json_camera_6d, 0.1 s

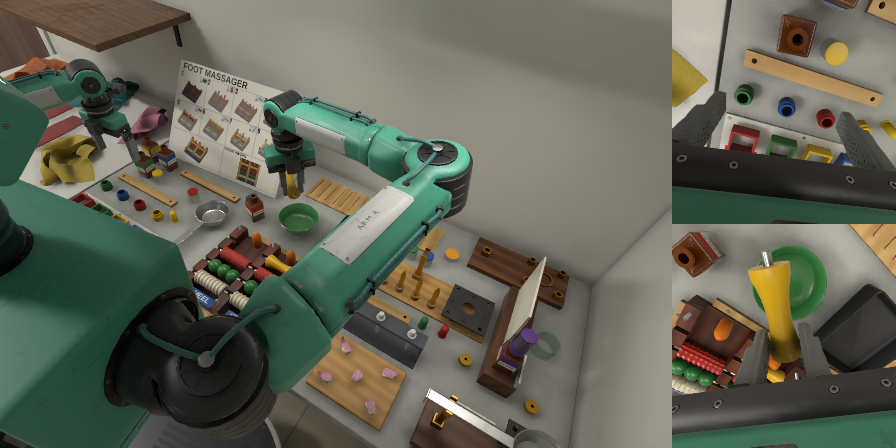R -108 -88 930, -1 71 71, 95 -20 22, 29. L -603 -201 1036, -6 69 72, 92 32 -23, 110. Base. Camera 780, 6 -68 -73
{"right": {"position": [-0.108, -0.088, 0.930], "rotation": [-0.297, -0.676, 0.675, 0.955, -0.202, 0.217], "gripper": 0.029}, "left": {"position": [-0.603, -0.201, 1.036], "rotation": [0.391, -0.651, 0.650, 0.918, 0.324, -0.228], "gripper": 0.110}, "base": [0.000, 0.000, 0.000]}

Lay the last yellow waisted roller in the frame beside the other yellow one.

{"right": {"position": [-0.147, -0.052, 0.898], "rotation": [-0.585, -0.552, 0.594, 0.811, -0.412, 0.416], "gripper": 0.001}, "left": {"position": [-0.603, -0.201, 1.035], "rotation": [0.391, -0.651, 0.650, 0.918, 0.324, -0.228], "gripper": 0.110}, "base": [0.000, 0.000, 0.000]}
